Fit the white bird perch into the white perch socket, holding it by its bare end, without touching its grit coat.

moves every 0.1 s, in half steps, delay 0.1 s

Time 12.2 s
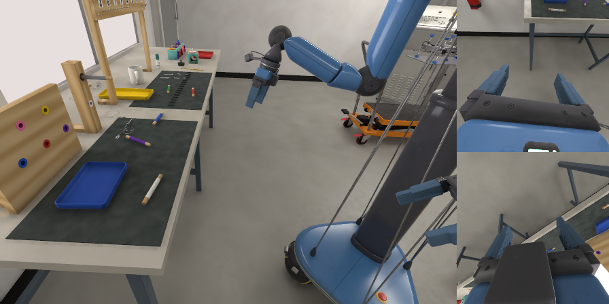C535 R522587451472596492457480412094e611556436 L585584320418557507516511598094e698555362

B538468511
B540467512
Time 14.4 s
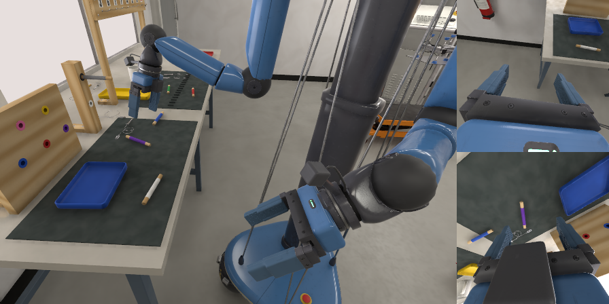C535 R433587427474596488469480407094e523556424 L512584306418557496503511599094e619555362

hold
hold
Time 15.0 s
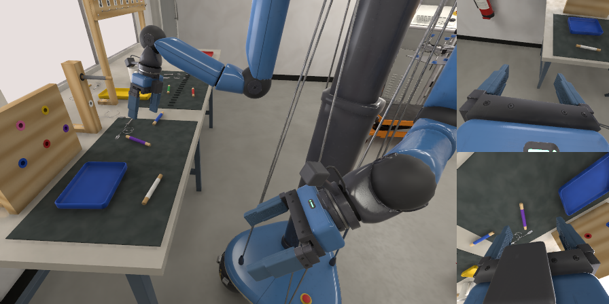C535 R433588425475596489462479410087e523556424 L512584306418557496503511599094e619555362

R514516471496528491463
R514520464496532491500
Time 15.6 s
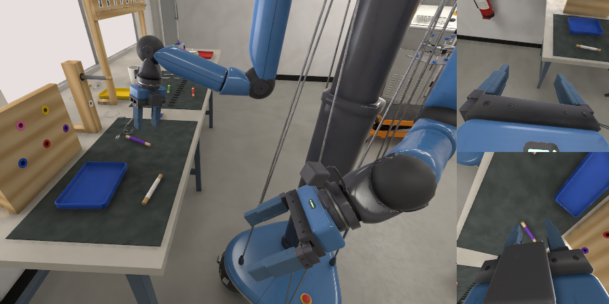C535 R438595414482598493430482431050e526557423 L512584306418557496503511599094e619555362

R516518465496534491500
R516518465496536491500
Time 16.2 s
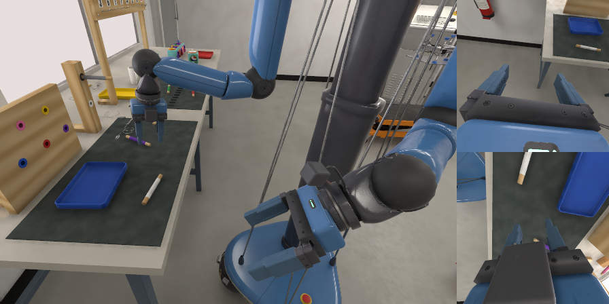C535 R443601402490599496407489465050e526556423 L512584306418557496503511599094e619555362

R516518465498536491500
R516518465498534491500
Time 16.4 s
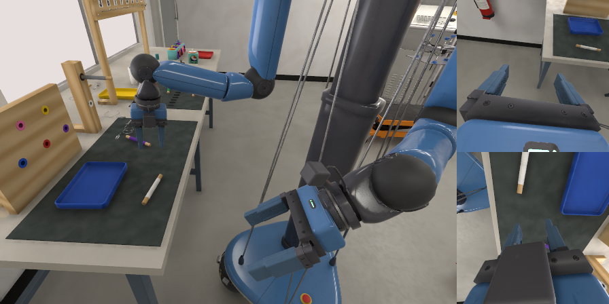C535 R445603398493600497403492479050e525556423 L512584306418557496503511599094e619555362

R516518465500534492500
R516518465502534492500
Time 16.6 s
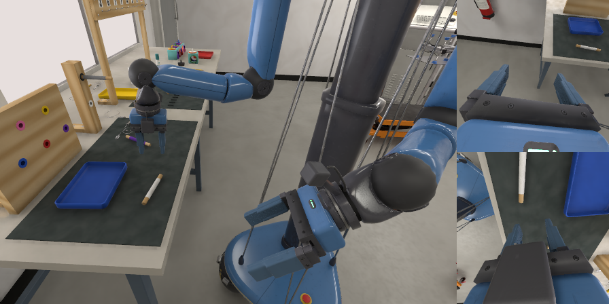C535 R447605394496600498400496492050e524556422 L512584306418557496503511599094e619555362

R513516468502532494500
R511514474502526494500
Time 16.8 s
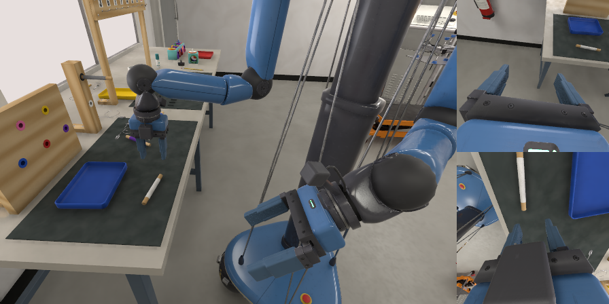C535 R448607391498600500400498504050e523556422 L512584306418557496503511599094e619555362

R509510482501518496500
R506506487499512498500
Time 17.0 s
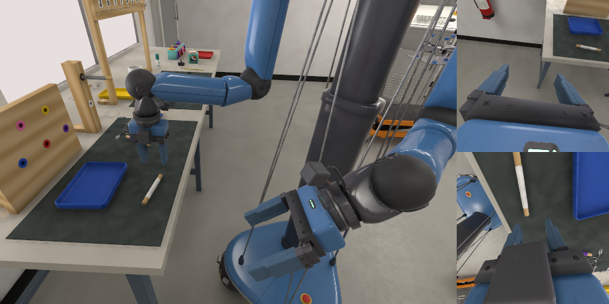C535 R449608388500600500401499512050e522556421 L512584306418557496503511599094e619555362

hold
R501500498500502500500
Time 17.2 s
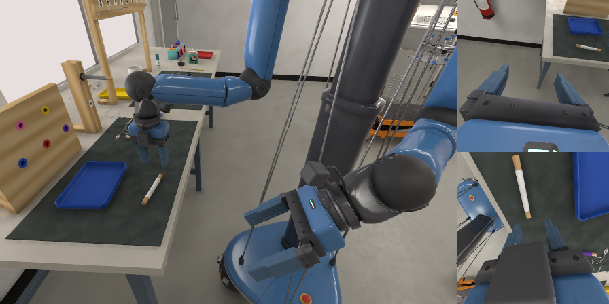C535 R450609388500600500401500514050e522556421 L512584306418557496503511599094e619555362

hold
hold
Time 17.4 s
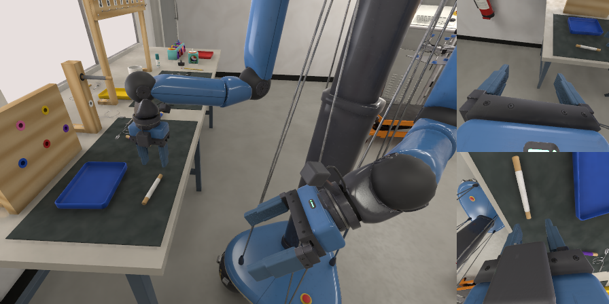C535 R449609387500600500401500514050e522556421 L512584306418557496503511599094e619555362

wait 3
R502508501
R506520500
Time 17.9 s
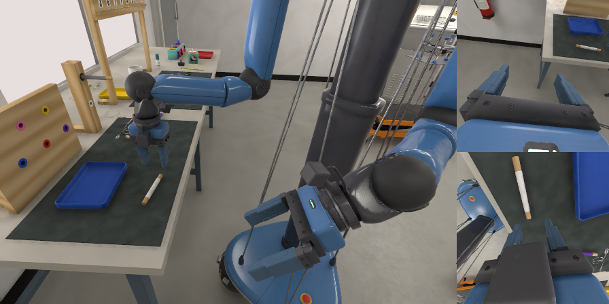C535 R449609387500600500401500514050e522556421 L512584306418557496503511599094e619555362

R509534498500502500500
R511544497
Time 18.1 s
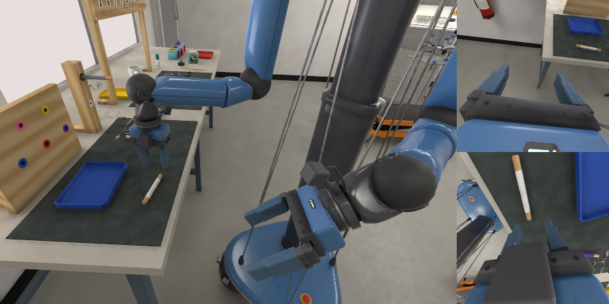C535 R450612387500600500401500515050e523556421 L512584306418557496503511599094e619555362

R509542498
R506534500
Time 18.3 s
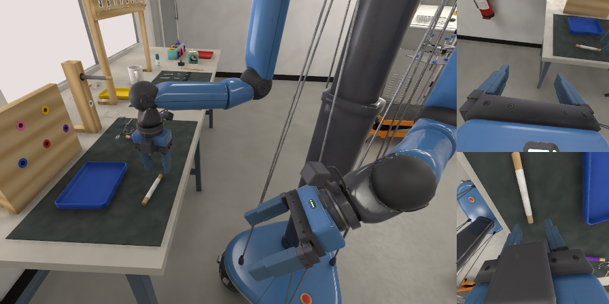C535 R452617387500600500401500515050e524556422 L512584306418557496503511599094e619555362

R502522499
R500514500
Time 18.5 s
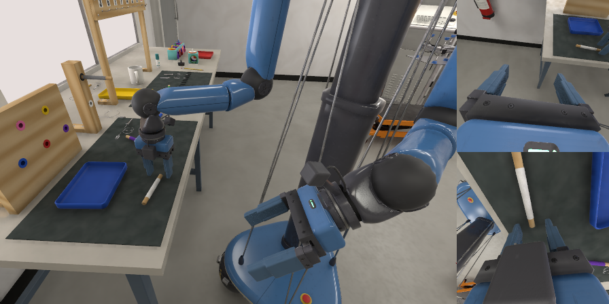C535 R452621387500600500401500515050e524556422 L512584306418557496503511599094e619555362

hold
R500500500
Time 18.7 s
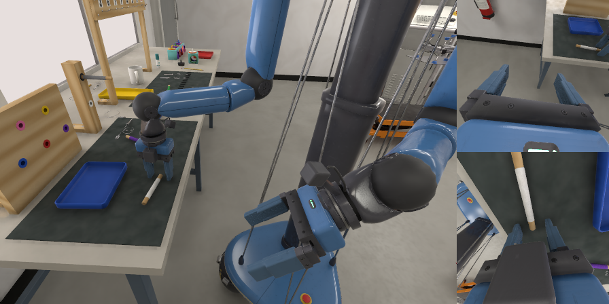C535 R452622387500600500401500515050e524556422 L512584306418557496503511599094e619555362

hold
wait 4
R500500500500502500460
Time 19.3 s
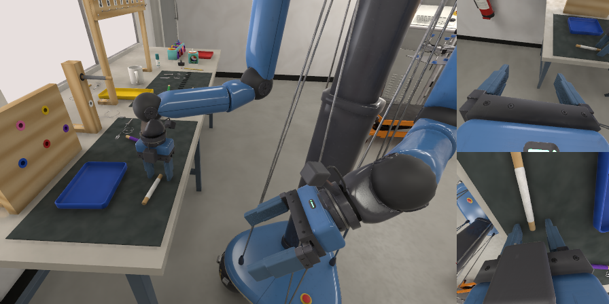C535 R452622387500600500401500515050e524556422 L512584306418557496503511599094e619555362

R500500500500502500460
R500500500500500500460
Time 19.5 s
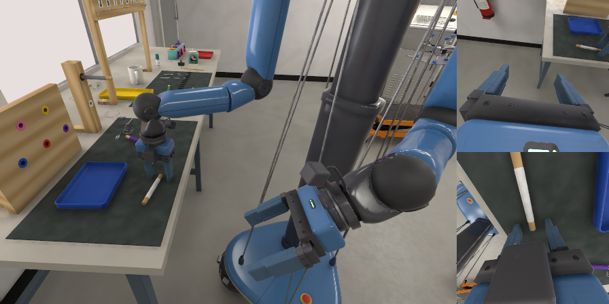C535 R452622387500600500401500516050e524556422 L512584306418557496503511599094e619555362

hold
R500498500500500500461
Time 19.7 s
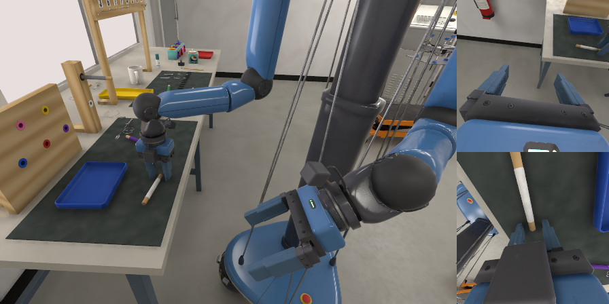C535 R452622387500600500401500516024e524556422 L512584306418557496503511599094e619555362

hold
R500500500
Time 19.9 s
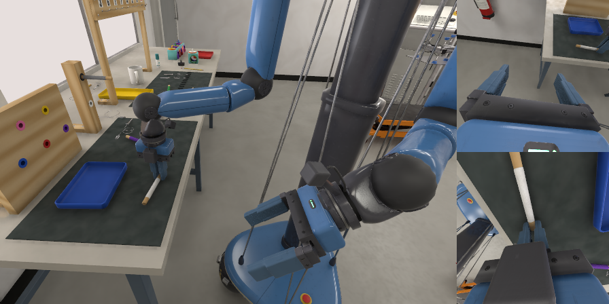C535 R452622387500600500401500516011e524556422 L512584306418557496503511599094e619555362

hold
hold
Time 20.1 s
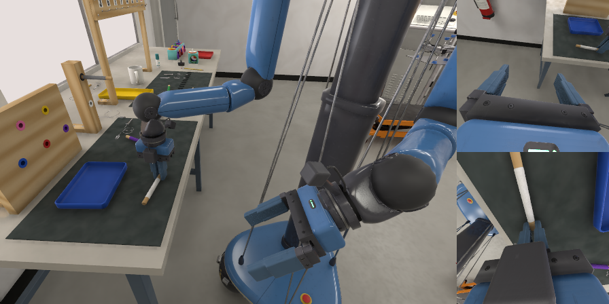C535 R452622387500600500401500516011e524556422 L512584306418557496503511599094e619555362

hold
R500496500
R500490500
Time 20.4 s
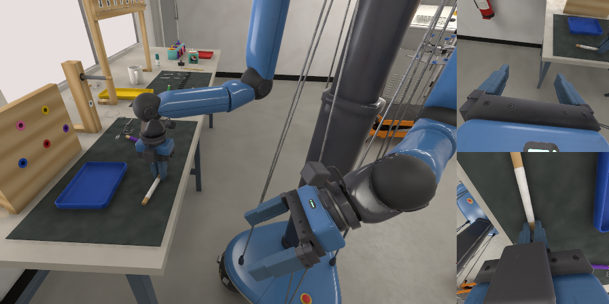C535 R452622387500600500401500516011e524556422 L512584306418557496503511599094e619555362

R500478500
R502468501
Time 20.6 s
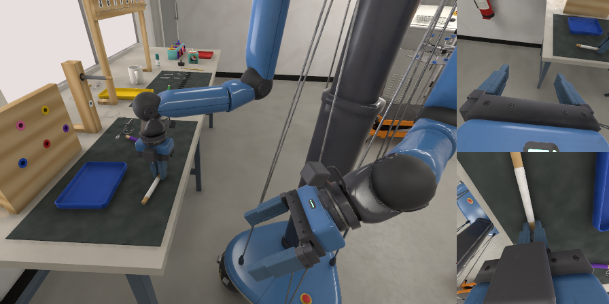C535 R452620387500600500401500516011e524556422 L512584306418557496503511599094e619555362

R502462501
R500460500
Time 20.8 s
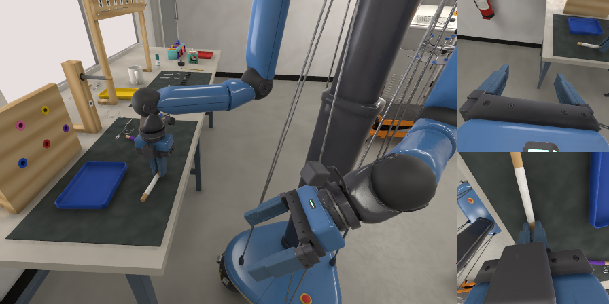C535 R452616387500600500401500516011e524556422 L512584306418557496503511599094e619555362

R500464500
R500474500
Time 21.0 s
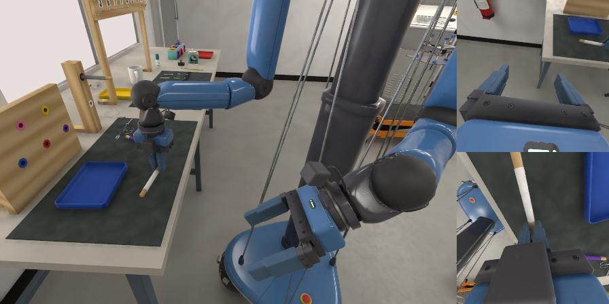C535 R452612387500600500401500516011e524556422 L512584306418557496503511599094e619555362

R500486500
hold
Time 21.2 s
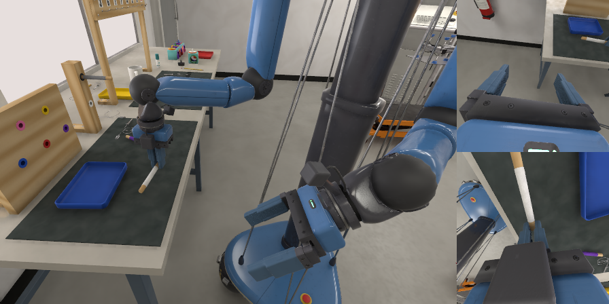C535 R452610387500600500401500516011e524556422 L512584306418557496503511599094e619555362

hold
hold
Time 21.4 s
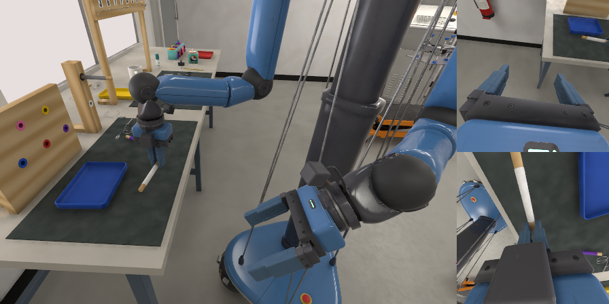C535 R452609387500600500401500516011e524556422 L512584306418557496503511599094e619555362

R495494505501502502500
R487488511504506507500
R477480517507512512500
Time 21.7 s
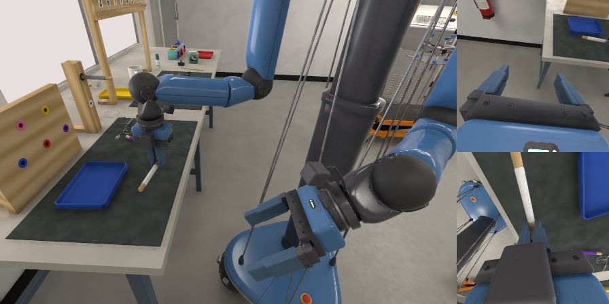C535 R451609388499600501401499517011e524556422 L512584306418557496503511599094e619555362

R471474523510516517500
R464468532511520520500
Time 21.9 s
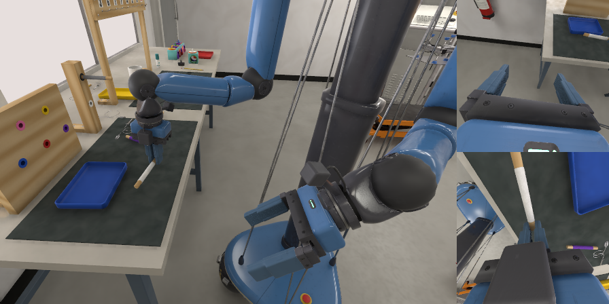C535 R448606390493600504403493522011e524556422 L512584306418557496503511599094e619555362

R461464537513524522500
R462464541512526524500
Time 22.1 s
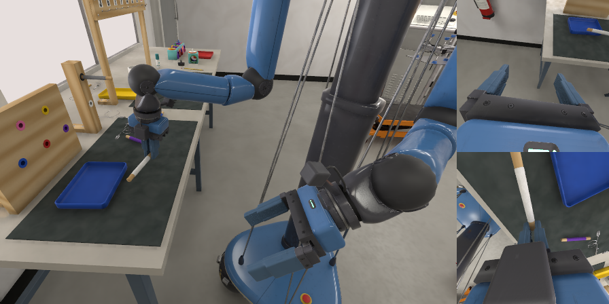C535 R444602394486599509406484530011e524556422 L512584306418557496503511599094e619555362

R467468545513528522500
R470472548513530520500
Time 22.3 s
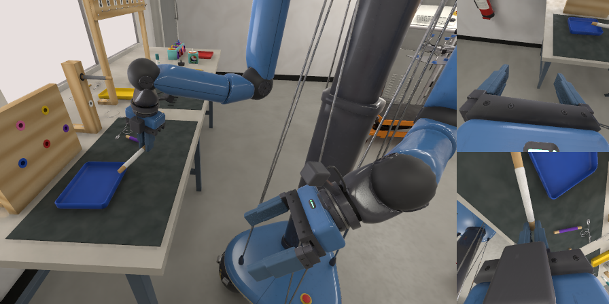C535 R440599398479596516411474538011e524556422 L512584306418557496503511599094e619555362

R474474551514530518500
R475472553514530516500
